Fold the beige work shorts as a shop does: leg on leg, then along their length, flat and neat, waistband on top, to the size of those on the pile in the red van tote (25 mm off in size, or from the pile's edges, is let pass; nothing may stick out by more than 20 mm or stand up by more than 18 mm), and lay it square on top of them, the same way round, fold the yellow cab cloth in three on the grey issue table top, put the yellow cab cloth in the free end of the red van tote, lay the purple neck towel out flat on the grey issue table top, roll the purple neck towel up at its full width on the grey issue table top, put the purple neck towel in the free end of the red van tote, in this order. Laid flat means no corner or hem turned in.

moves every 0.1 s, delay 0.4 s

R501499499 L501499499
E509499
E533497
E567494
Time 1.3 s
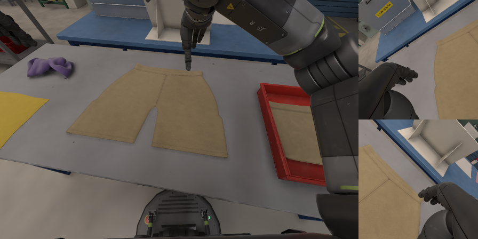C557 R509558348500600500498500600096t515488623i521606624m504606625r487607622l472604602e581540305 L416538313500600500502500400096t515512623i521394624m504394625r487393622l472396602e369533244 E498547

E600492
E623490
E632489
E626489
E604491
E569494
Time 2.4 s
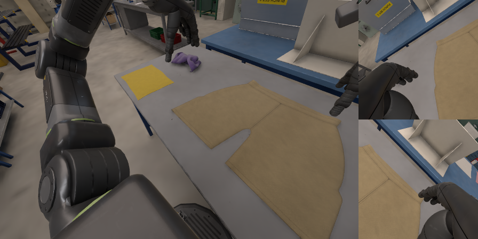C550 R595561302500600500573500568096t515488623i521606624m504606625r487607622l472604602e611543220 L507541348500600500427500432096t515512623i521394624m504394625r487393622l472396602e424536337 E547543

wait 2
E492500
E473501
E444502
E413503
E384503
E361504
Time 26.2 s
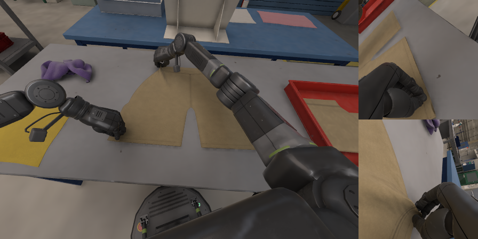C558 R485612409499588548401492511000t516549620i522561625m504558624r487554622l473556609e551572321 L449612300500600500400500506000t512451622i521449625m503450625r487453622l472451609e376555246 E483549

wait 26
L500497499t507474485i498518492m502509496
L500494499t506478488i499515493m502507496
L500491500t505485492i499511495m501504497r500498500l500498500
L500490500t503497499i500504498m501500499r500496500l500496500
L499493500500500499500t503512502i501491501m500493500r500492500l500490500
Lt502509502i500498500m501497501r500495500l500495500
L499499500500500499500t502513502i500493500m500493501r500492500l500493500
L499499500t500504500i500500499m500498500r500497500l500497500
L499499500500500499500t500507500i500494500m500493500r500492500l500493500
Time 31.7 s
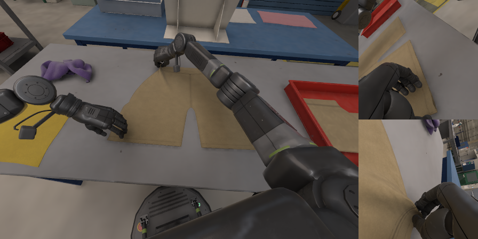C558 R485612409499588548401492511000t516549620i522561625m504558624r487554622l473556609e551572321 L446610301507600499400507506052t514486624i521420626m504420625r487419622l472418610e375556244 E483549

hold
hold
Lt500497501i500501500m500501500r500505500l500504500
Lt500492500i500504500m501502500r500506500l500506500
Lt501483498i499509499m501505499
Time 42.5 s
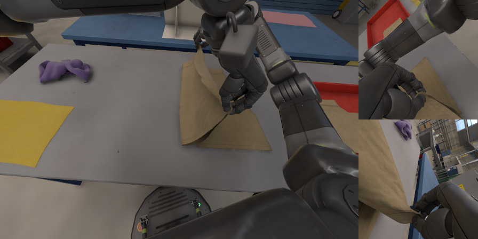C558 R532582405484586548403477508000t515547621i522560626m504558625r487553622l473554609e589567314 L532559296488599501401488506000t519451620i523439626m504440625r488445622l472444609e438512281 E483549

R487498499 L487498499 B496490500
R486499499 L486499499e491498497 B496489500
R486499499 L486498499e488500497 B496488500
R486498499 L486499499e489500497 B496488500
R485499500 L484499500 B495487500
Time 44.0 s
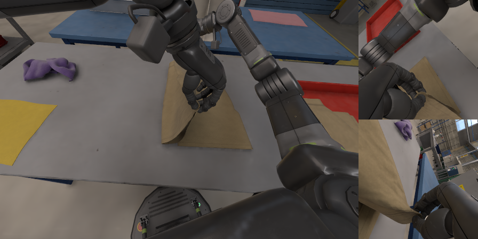C558 R511581406484586548403477508000t515547621i522560626m504558625r487553622l473554609e578566319 L512559296488599501401488506000t519451620i523439626m504440625r488445622l472444609e421515277 E483549

R481498499 L480499499e484505494 B494483500
R481499500 L480499500e485505494 B494484500
R479498500 L480498499e484505493 B494484500
R479499499 L480499499e486504493 B494484501
R480498499 L480498500 B494483501
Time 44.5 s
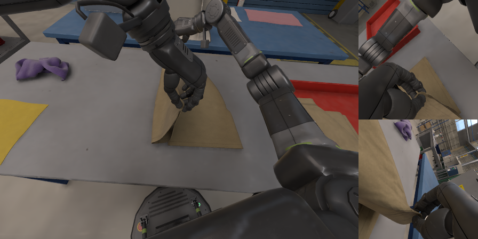C558 R502581406484586548403477508000t515547621i522560626m504558625r487553622l473554609e572565320 L503559297488599501401488506000t519451620i523439626m504440625r488445622l472444609e413516274 E483549

R481498499 L480499500 B494483500
R482499500 L481499499 B494484500
R481498500 L481499499 B495485500
R480498499 L481499499 B495485500
R482499499 L482499500 B495485500
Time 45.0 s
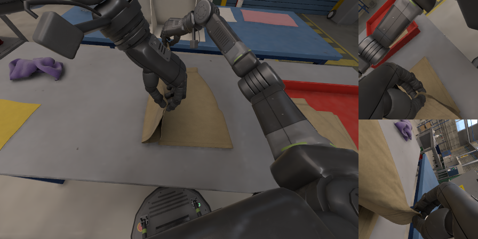C558 R493582407484586548403477508000t515547621i522560626m504558625r487553622l473554609e565564322 L493560298488599501401488506000t519451620i523439626m504440625r488445622l472444609e406519270 E483549

R483499499 L483499500 B494485500
R484497499 L484498499 B495486500
R484497499 L485499499 B495487500
R485498500 L484499499e490503492 B495487500
R485500499 L485499500e490503492 B495487500
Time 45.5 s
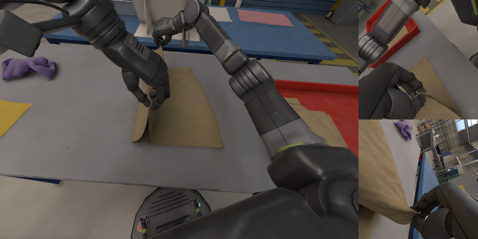C558 R484582408484586548403477508000t515547621i522560626m504558625r487553622l473554609e557563322 L485560298488599501401488506000t519451620i523439626m504440625r488445622l472444609e400521267 E483549

R487499499 L487498499e492502493 B496488500
R488498499 L488498499e492502493 B497490500
R488498499 L488499499 B497490500
R488498499 L488500499 B497491500
R490498499 L490500500 B497491500
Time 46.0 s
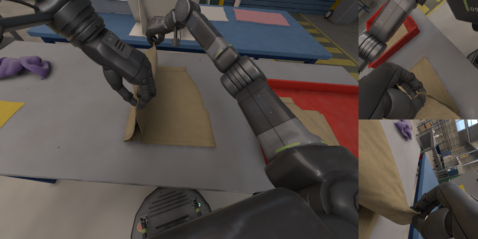C558 R477582408484586548403477508000t515547621i522560626m504558625r487553622l473554609e550560322 L477559298488599501401488506000t519451620i523439626m504440625r488445622l472444609e395522263 E483549

R492498499 L492499499 B497493500
R493499499 L493498499 B497493500
R493499499 L493498499 B498494500
R495498498 L494499499 B498495500
R497498499 L496499500 B499497500
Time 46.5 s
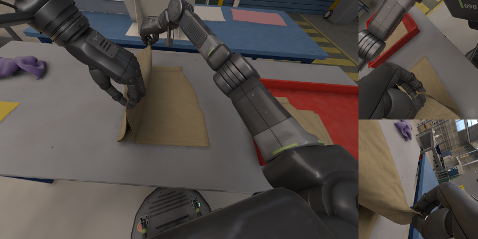C558 R471582408484586548403477508000t515547621i522560626m504558625r487553622l473554609e544559322 L472560299488599501401488506000t519451620i523439626m504440625r488445622l472444609e392524261 E483549

R497499498 L497499499 B499497500
R497498498 L498498499
L499499499 B499499500
hold
hold
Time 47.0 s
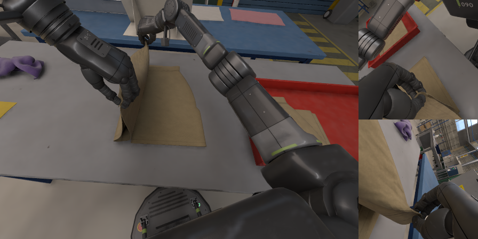C558 R468582409484586548403477508000t515547621i522560626m504558625r487553622l473554609e541557322 L469560299488599501401488506000t519451620i523439626m504440625r488445622l472444609e390525259 E483549

hold
hold
hold
hold
R501498498
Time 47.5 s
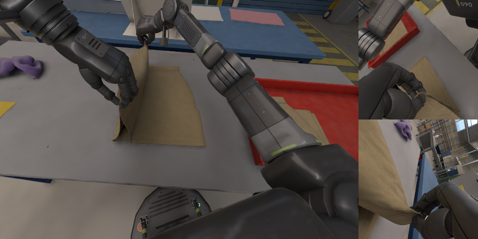C558 R468582408484586548403477508000t515547621i522560626m504558625r487553622l473554609e540557322 L468560299488599501401488506000t519451620i523439626m504440625r488445622l472444609e390525259 E483549

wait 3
R505499498 L507500499
R510500498 L514501499500500501500
R516501498500499501500 L524503498500500502500
R520502498500499502500 L530505499500500503500
R523503498500499502500 L533506498500500503500
R522504497500499502500 L533507499e524490517
R521503497500499502500 L532508498501500502500e523492516
R520504497 L532509498501500502500e525494517
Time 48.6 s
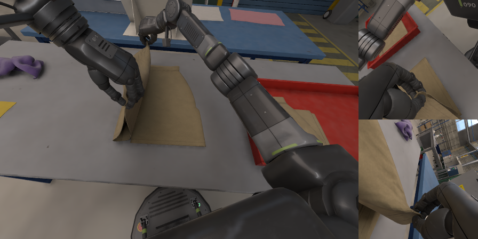C558 R472582408483586548403477507000t515547621i522560626m504558625r487553622l473554609e546560322 L474561299486599501401486506000t519451620i523439626m504440625r488445622l472444609e394523264 E483549

R519504497500500502500 L532510497501500503500e526497518
R518506497500500502500 L531512498500500503500e527497517
R518506498500500502500 L531513498500500502500e527496515
R517507498500500502500 L530514498500500502500
R517507497 L529514498501500502500
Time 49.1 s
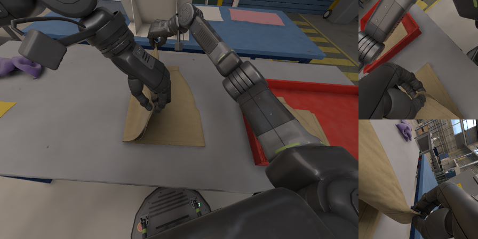C558 R482585408480585548404474506000t515547621i522560626m504558625r487553622l473554609e556566322 L489565298482598501402482506000t519451620i523439626m504440625r488445622l472444609e406520272 E483549

R516509497500500502500 L528516497501500503500
R516509497 L527518497501500503500
R515509498500500502500 L526519497500500503500
R514510498501500502500r500499500 L525520498500500502500
R514511498501500502500 L524521498501500502500e528502509
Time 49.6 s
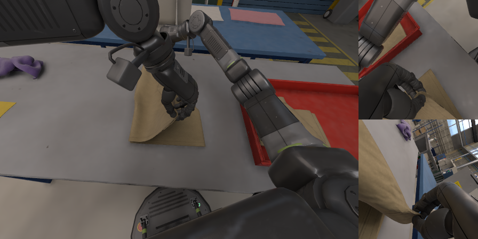C558 R490588407477584548405471506000t515547621i522560626m504558625r487553622l473554609e564571320 L504572298477597501403477506000t519451620i523439626m504440625r488445622l472444609e419519279 E483549

R513512497500500502500 L522523499501500503500e526508510
R512512497500500502500 L521523498501500503500e525519512
R511514497500500502500 L519526498500500503500e522532515
R509514498500500502500 L518527499501500503500e520537514
R508515498500500502500 L514529498501500503500e519538512
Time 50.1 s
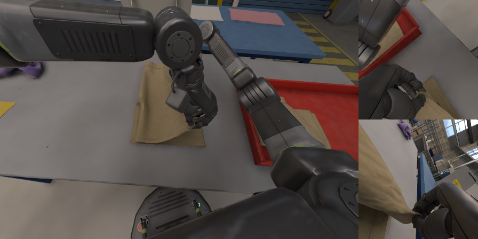C558 R497594406474583549406467506000t515547621i522560626m504558625r487552622l473554609e570576318 L516582297473596502404473506000t519451620i523439626m504440625r488445622l472444609e433520284 E483549

R507516498500500502500 L512529498501500503500e517535509
R505516498500500502500 L509529499500500503500e516533507
R504515498500500502500 L507529499500500504500e514532505
R503514498500500502500 L505526499e510531503
R501509498 L502519500501500502500e506521501
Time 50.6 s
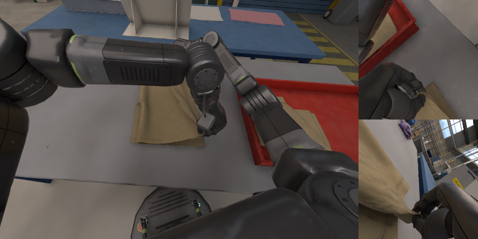C558 R502602406471582549407464506000t515547621i522560626m504558625r487552622l473554609e573581315 L524596297467594502406467506000t519451620i523439626m504440625r488445622l472444609e442537290 E483549

L501510499r500501500
R499501498
hold
L499499499
hold
